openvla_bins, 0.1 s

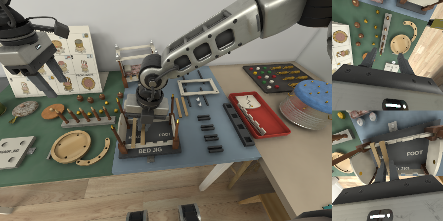R -76 54 439, -24 66 71, 97 8 25, 11. L -310 -71 375, 0 66 75, 10 75 -66, 59. Base. Head -6 49. Camera 443, 0 -66 -75

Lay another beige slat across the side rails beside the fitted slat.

128 129 129 128 128 128 0 128 128 128 128 128 128 136 128 128 128 128 128
